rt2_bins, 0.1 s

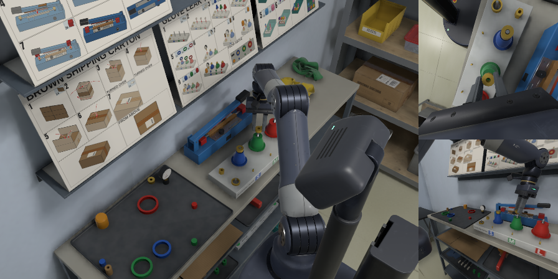R 456 -367 986, -14 20 -97, 82 58 0, 26. Base. Camera -157 665 2114, 45 -54 -71, -77 -64 0

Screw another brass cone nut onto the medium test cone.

0 129 128 126 128 128 128 218 128 128 128
